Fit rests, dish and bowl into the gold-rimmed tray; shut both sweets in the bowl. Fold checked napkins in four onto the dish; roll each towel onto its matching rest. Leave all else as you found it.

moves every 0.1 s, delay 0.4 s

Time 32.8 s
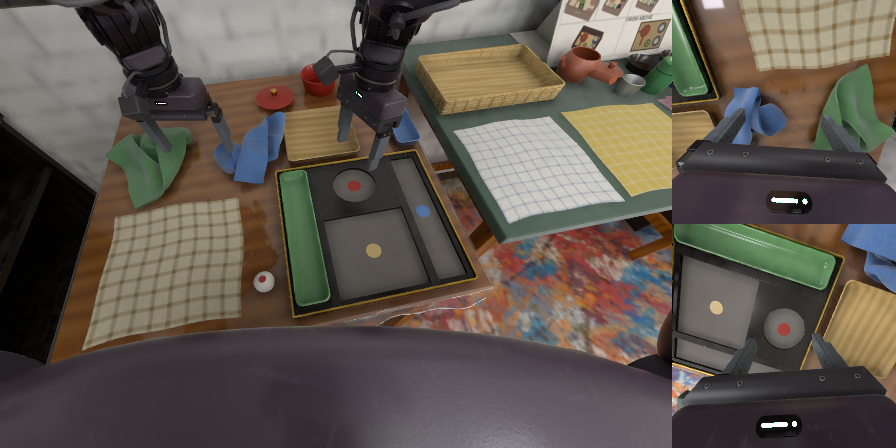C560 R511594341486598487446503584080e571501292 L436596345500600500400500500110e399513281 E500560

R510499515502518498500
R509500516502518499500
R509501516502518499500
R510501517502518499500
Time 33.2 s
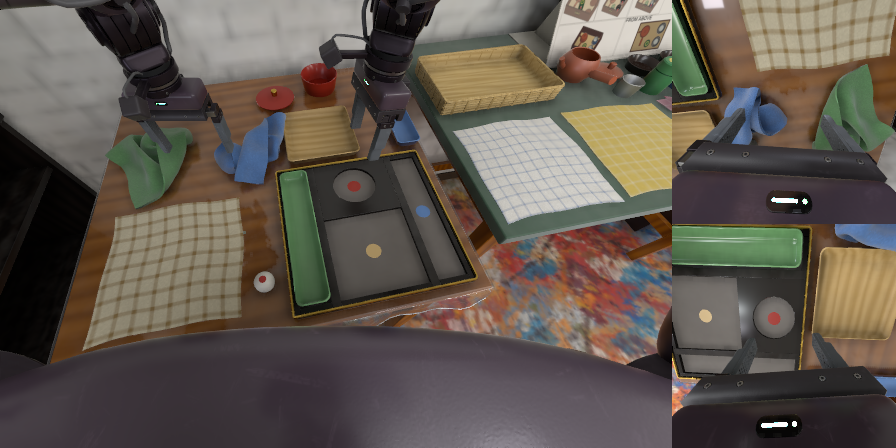C560 R515593348486599494471501596080e574503293 L436596345500600500400500500110e399513281 E500560

R509502518502518500500
R509503519502518500500
R509504520502518500500
R509504520502518500500
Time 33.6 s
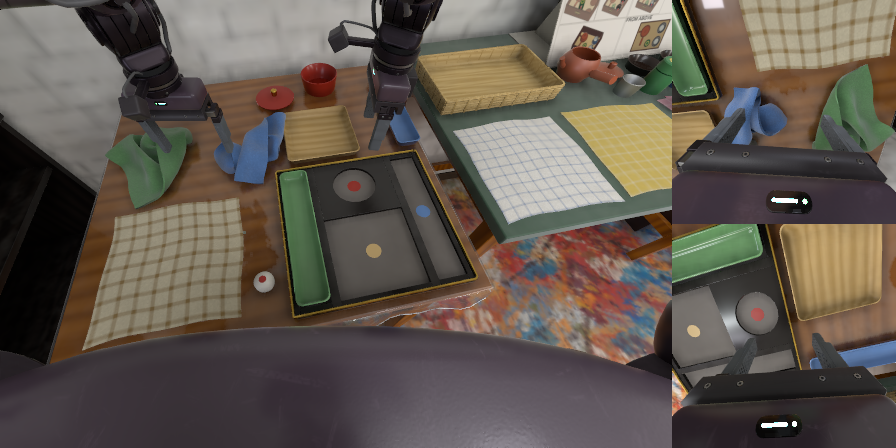C560 R519593355487599500499499600080e575506294 L436596345500600500400500500110e399513281 E500560

R509504519503518500500
R509504519503518501500
R510504520502518501500
R510504520502518501500
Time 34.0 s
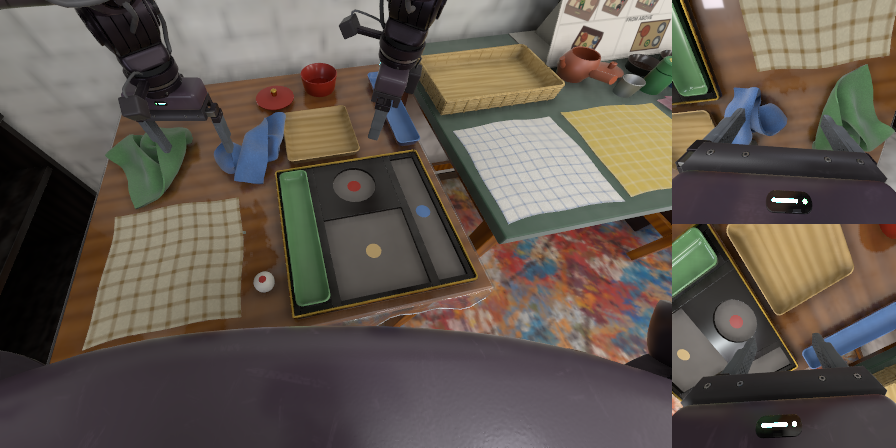C560 R523595364488599506526497596080e575509297 L436596345500600500400500500110e399513281 E500560

R509504520503518502500
R509504520503518502500
R509504519502518502500
R508504519503517503500
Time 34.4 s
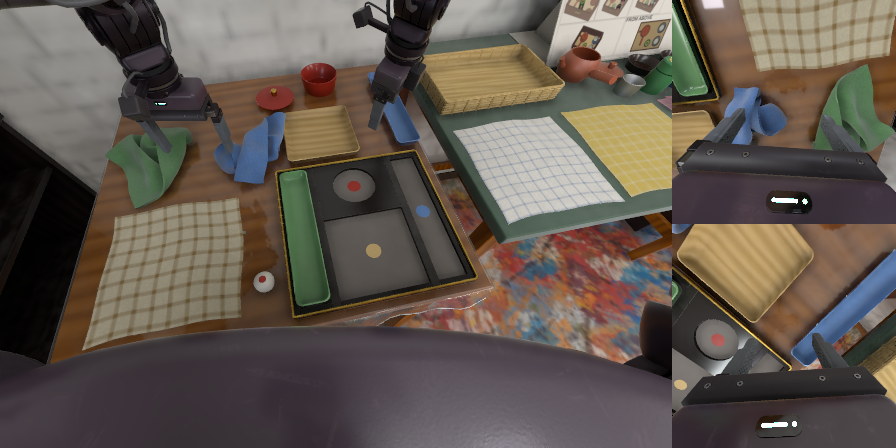C560 R527597373490599512552495585080e574513300 L436596345500600500400500500110e399513281 E500560

R509504519503517503500
R510503520503518503500
R509504520503518503500
R509504520503518503500
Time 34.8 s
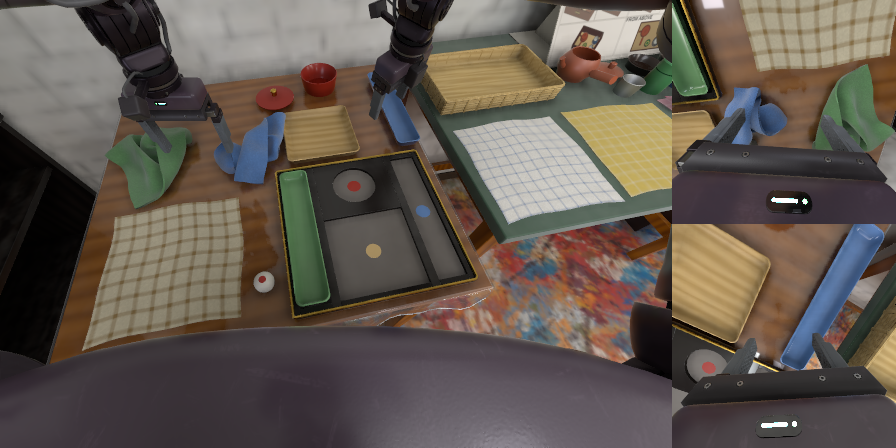C560 R530599382491598518573494568080e572517302 L436596345500600500400500500110e399513281 E500560

R509504519503518504500
R509503518503517504500
R508502515502513503500
R505502509502509502500
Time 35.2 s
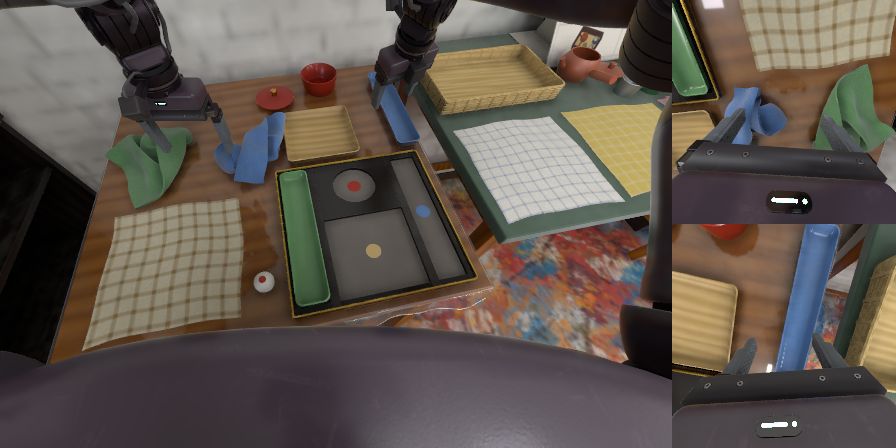C560 R534601392493597524589496545080e571522305 L436596345500600500400500500110e399513281 E500560

R502501503
R501499500
hold
R501499498500500501500
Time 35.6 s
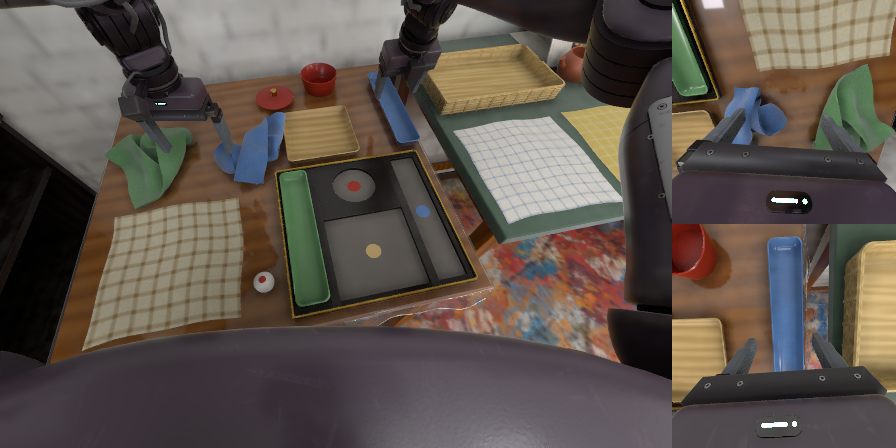C560 R537603399494596529597499524080e567528307 L436596345500600500400500500110e399513281 E500560

hold
R501500499500500500500
hold
hold
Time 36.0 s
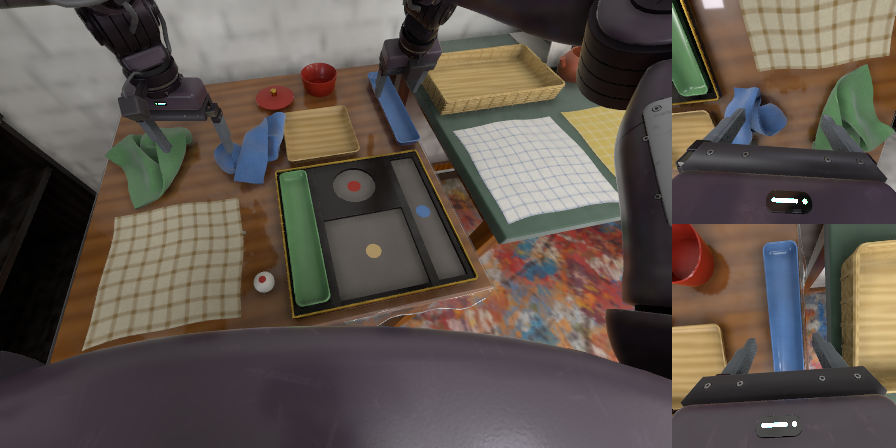C560 R538603400494595530598500521080e567528308 L436596345500600500400500500110e399513281 E500560

hold
R501501499
R501503499
R501505500
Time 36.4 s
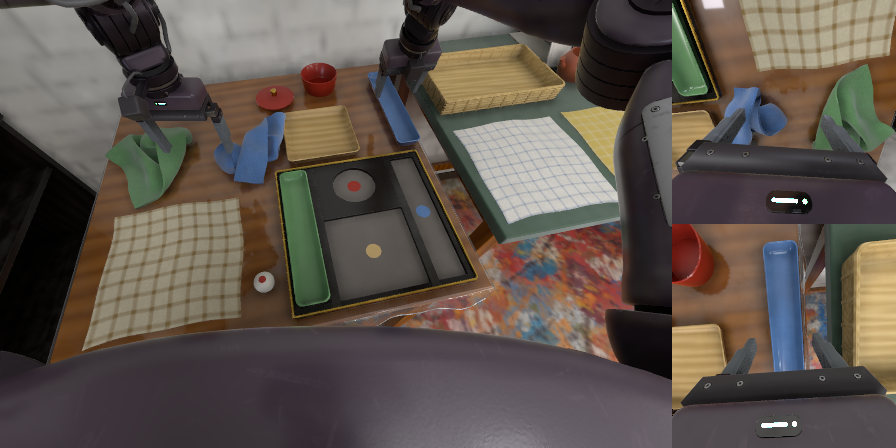C560 R538603400494595530598500521080e567529308 L436596345500600500400500500110e399513281 E500560

R500505500
R500505500
R500505500
R501505500
R501505500
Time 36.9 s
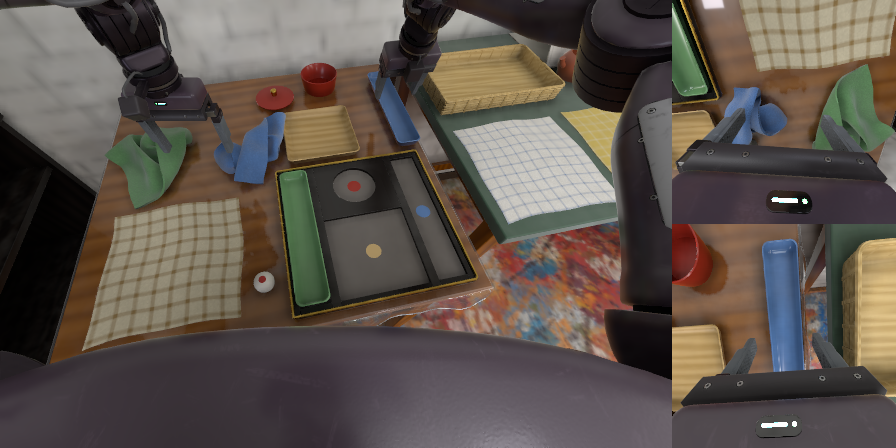C560 R538605401494595530598500521080e566529308 L436596345500600500400500500110e399513281 E500560

R501505500
R500505500
R500505500
R501504500
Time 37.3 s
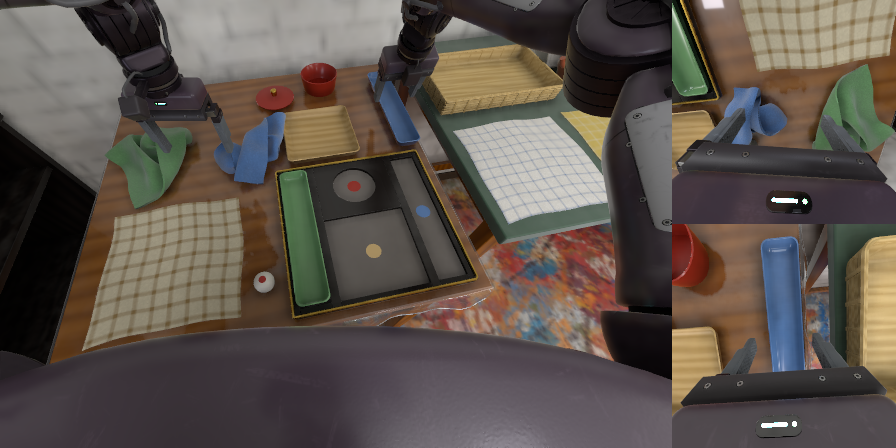C560 R538607401493595530598500521080e565531308 L436596345500600500400500500110e399513281 E500560

R501504500501501500500
R501505500
R501505499
R501504500
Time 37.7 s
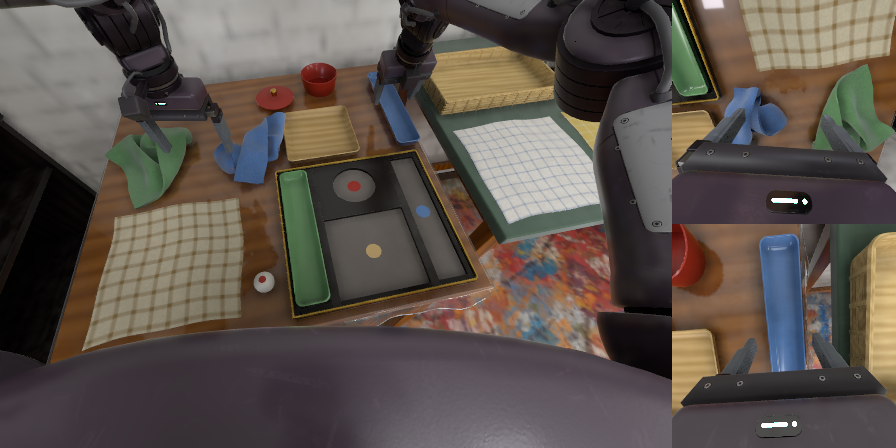C560 R537610402493595530598500521080e564533309 L436596345500600500400500500110e399513281 E500560

R501505500
R501505499
R501504500
R500504500
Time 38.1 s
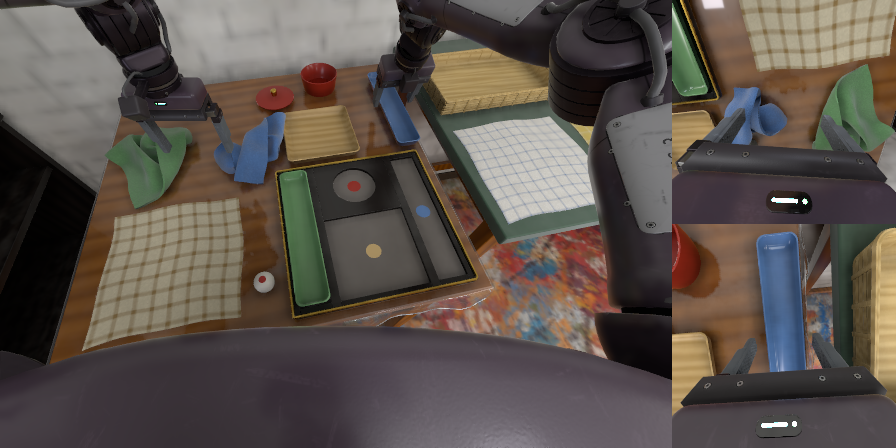C560 R538612403494595530598500521080e564534309 L436596345500600500400500500110e399513281 E500560

R500505500
R501504499
hold
hold
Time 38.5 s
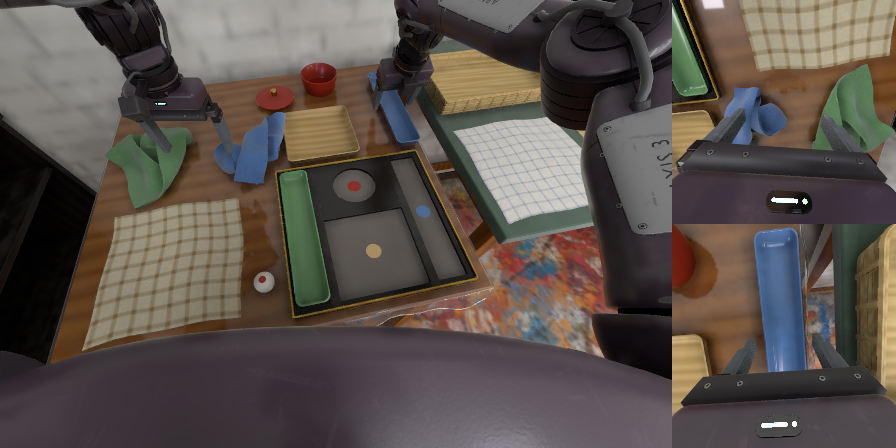C560 R538614404494595530598500521080e563536310 L436596345500600500400500500110e399513281 E500560

hold
hold
hold
R501499497
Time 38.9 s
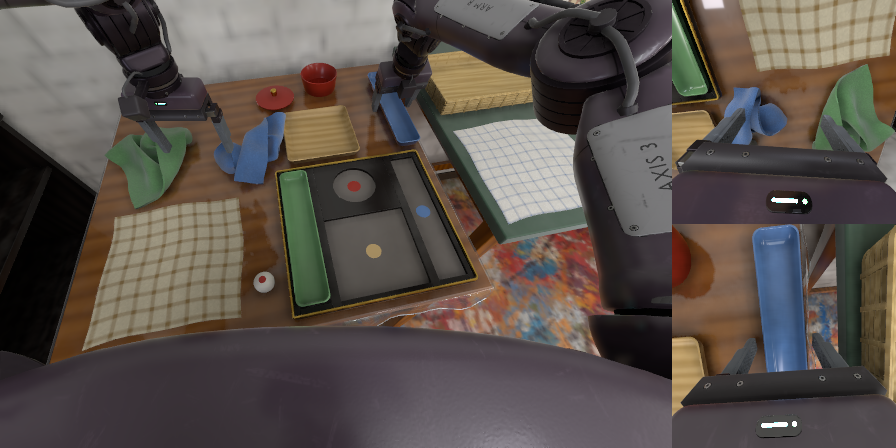C560 R538616404494595530598500521080e562537310 L436596345500600500400500500110e399513281 E500560

hold
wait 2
R501499498500500500494
hold
hold
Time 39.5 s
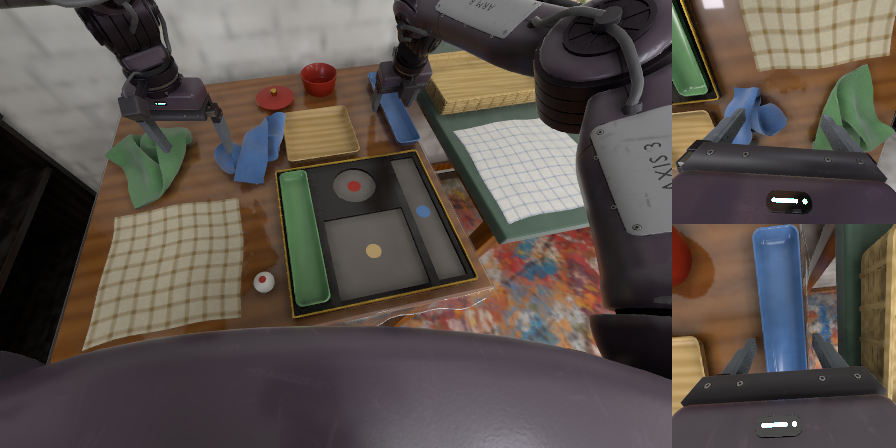C560 R538616404494595530598500521080e563537310 L436596345500600500400500500110e399513281 E500560

hold
R500500498500500500494
hold
R501500498500500501494
hold
R501499498500500500494
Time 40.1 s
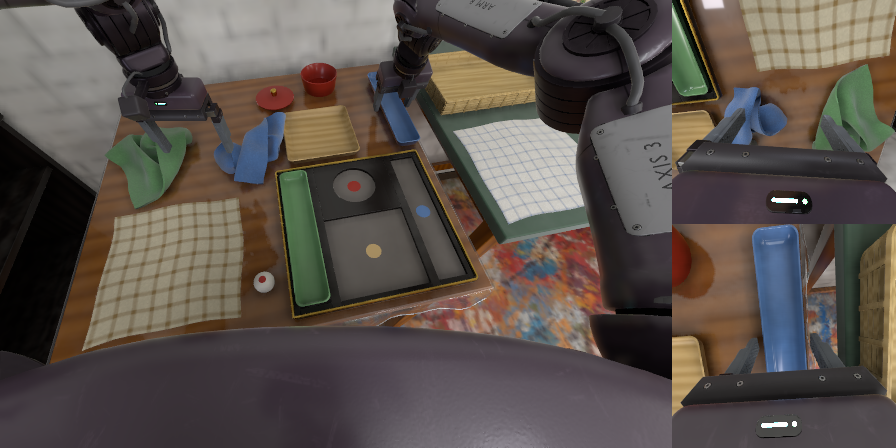C560 R538616404494595530598500521074e563537310 L436596345500600500400500500110e399513281 E500560

hold
R501499498500500500494
hold
R501499498500500500494
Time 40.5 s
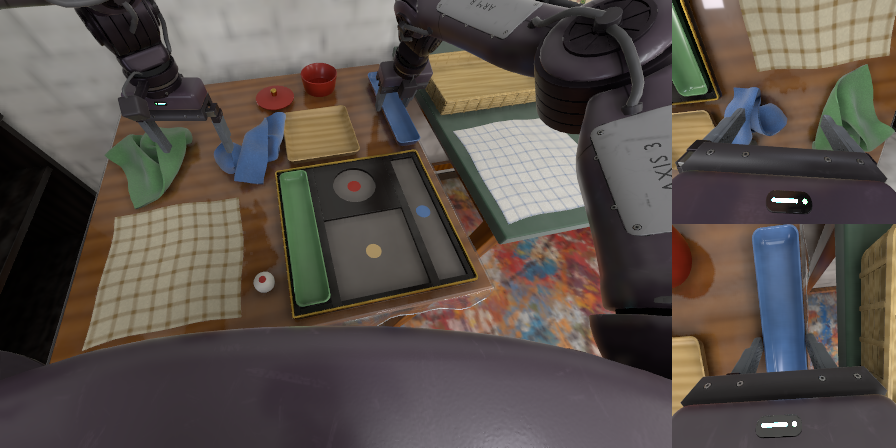C560 R538616404493595530598500521062e563537310 L436596345500600500400500500110e399513281 E500560

hold
hold
hold
hold
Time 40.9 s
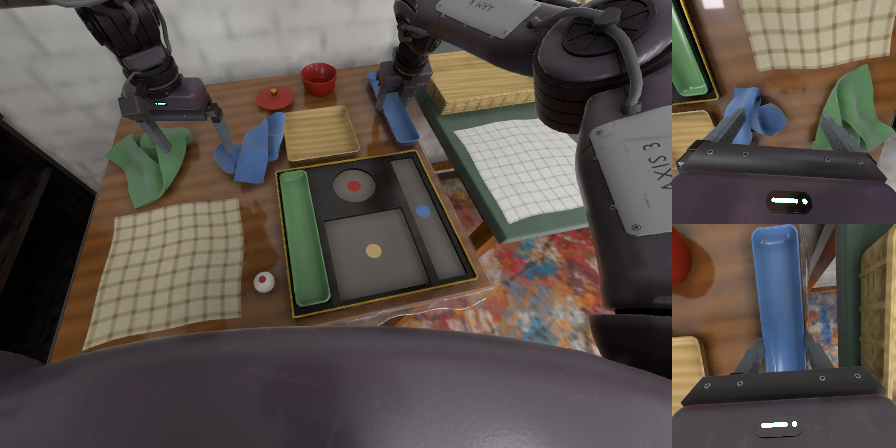C560 R538616404493595530598500521057e563537310 L436596345500600500400500500110e399513281 E500560

hold
R501490496
R502481494
R502473488
R503472480
R504481472
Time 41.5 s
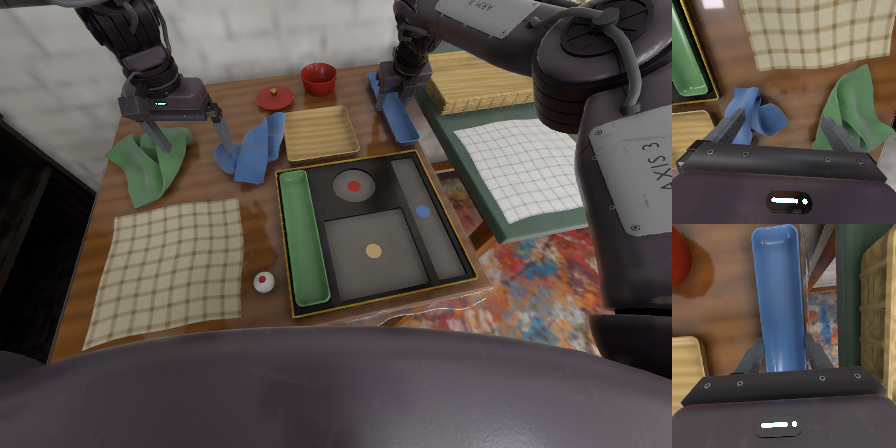C560 R538616404494595530598500521057e563537310 L436596345500600500400500500110e399513281 E500560

R505492464
R505497461e535487485
R504498460
R503499460
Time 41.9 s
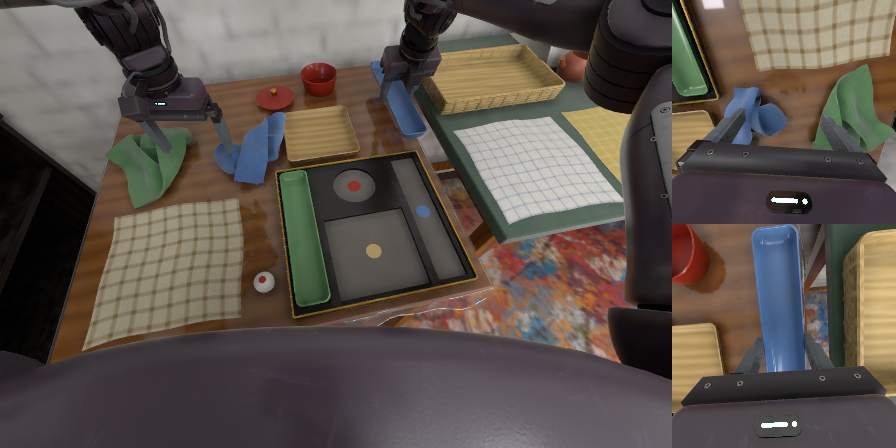C560 R539605398494595531598500521057e569529307 L436596345500600500400500500110e399513281 E500560

R504499461
R504500462
R504499461
R504499461
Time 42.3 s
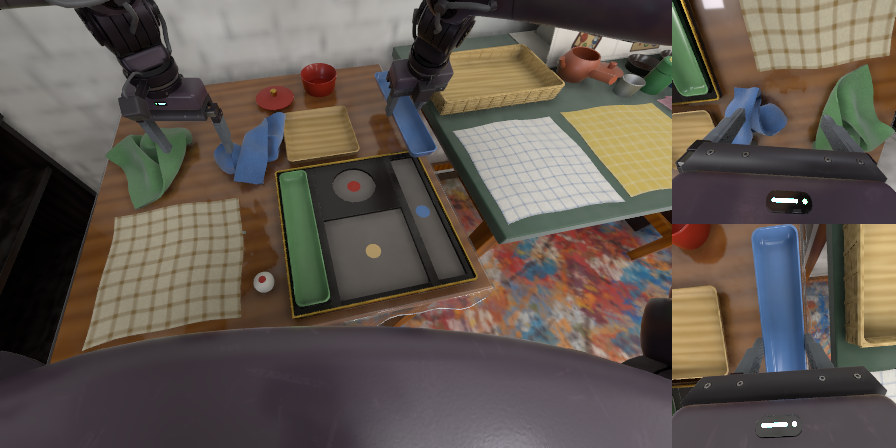C560 R540604381494595531598500521057e586523301 L436596345500600500400500500110e399513281 E500560

R504499461
R504500461e517498485
R503499461e517498484
R503499461e515500485
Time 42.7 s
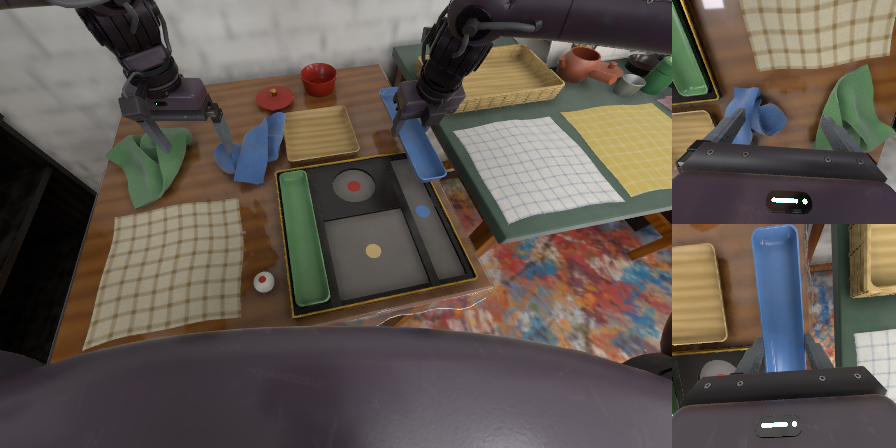C560 R542604364494595531598500521057e598522294 L436596345500600500400500500110e399513281 E500560

R504499462e515501485
R504499462e514502486
R503500462e514503486
R504505463e512504487
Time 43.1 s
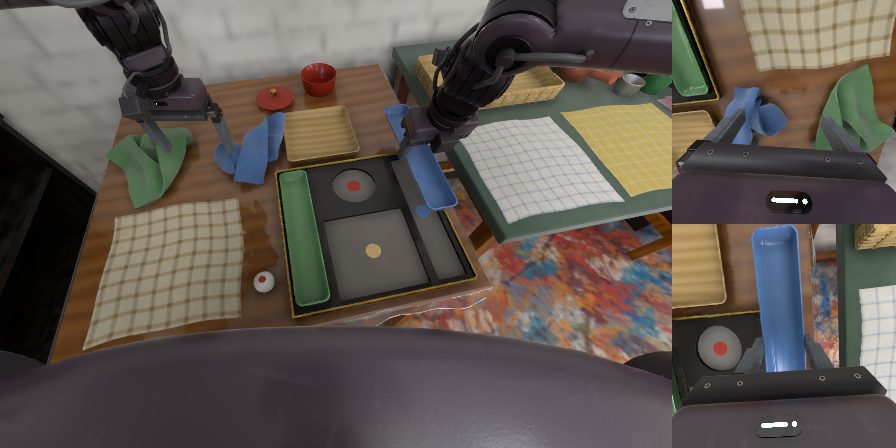C560 R543603348493595531598500521057e606521286 L435596345500600500400500500110e399513281 E500560

R503509467
R502513478
R502514489
R501509496
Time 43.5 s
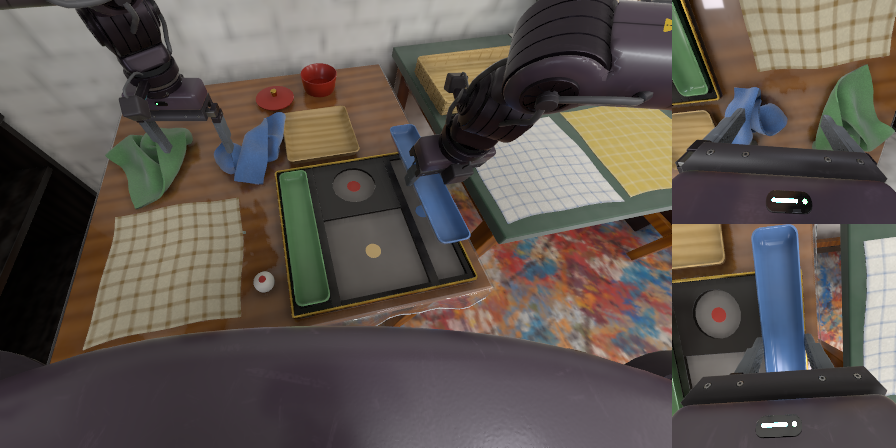C560 R545604331493595531598500521057e613522279 L435596345500600500400500500110e399513282 E500560

hold
hold
hold
hold
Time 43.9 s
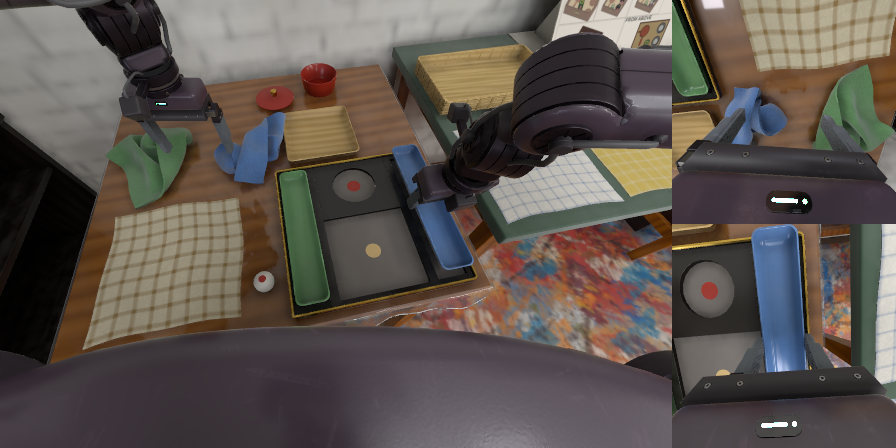C560 R546609323494595530598500521057e617525276 L435596345500600500400500500110e399513282 E500560

hold
R499500501
hold
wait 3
R500500499
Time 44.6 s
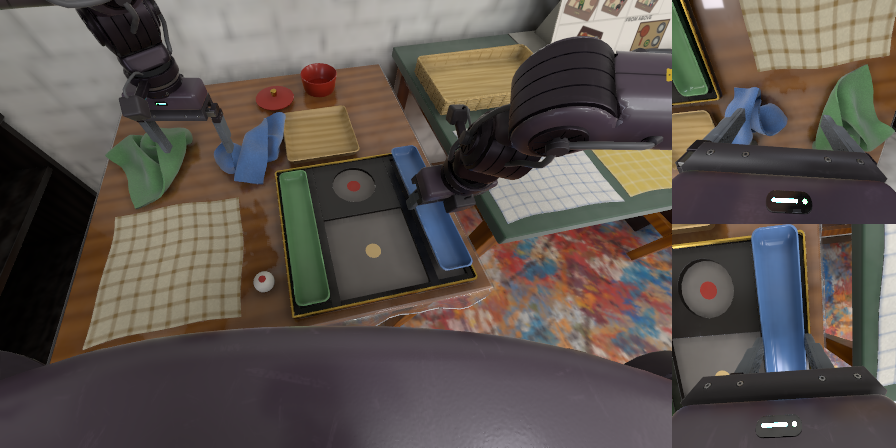C560 R546610324494595530598500521057e616525277 L435596345500600500400500500110e399513282 E500560

R500502499
R500503498
R500504498
R501504498
R501504498
R500504499
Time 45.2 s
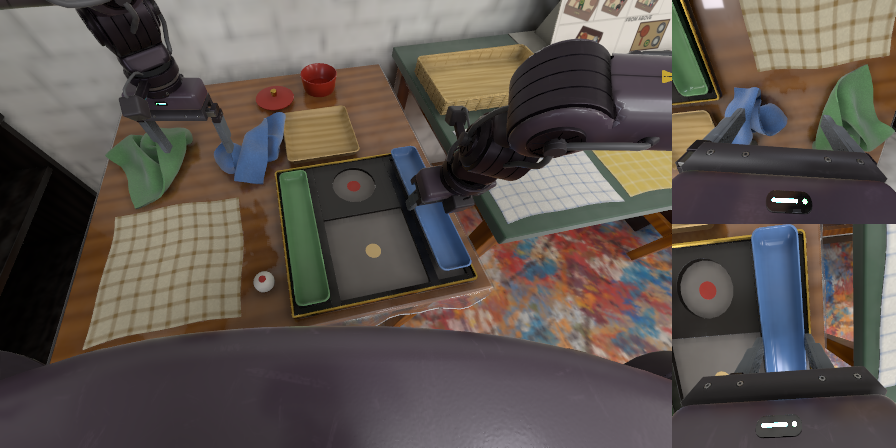C560 R546610324494595530598500521057e616526277 L435596345500600500400500500110e399513282 E500560

R500504499
R500504499
R500505499
R500505499
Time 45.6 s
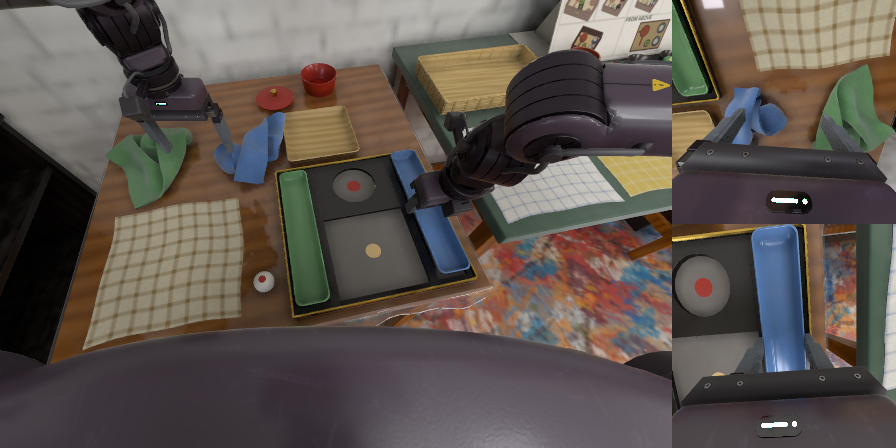C560 R546613323494595530598500521057e617526277 L435596345500600500400500500110e399513282 E500560

R500499499
hold
hold
hold
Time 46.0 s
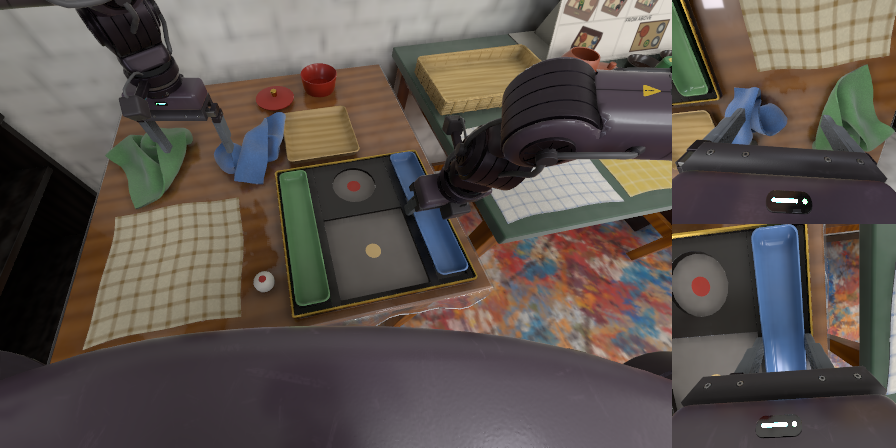C560 R546614323493595530598501521057e617527278 L435596345500600500400500500110e399513282 E500560

hold
hold
R500499499500500500510
R500499499500500500507
hold
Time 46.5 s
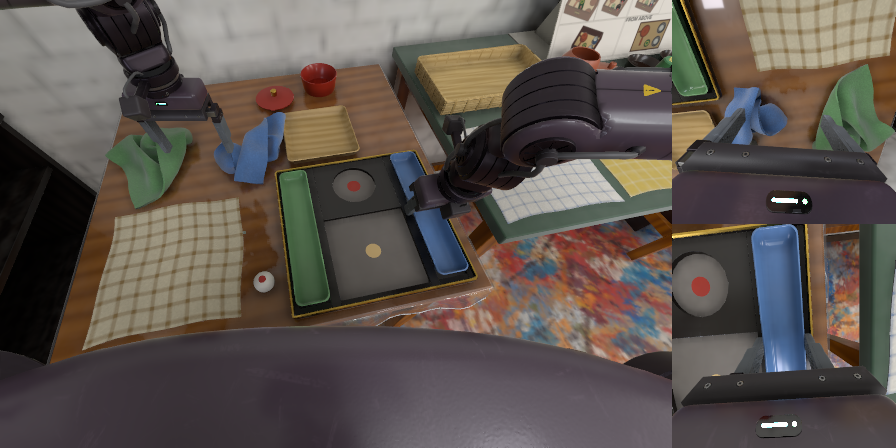C560 R546614323494595530598500521057e616527278 L435596345500600500400500500110e399513282 E500560

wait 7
R501491496
R501482493
R502478492
R502479493
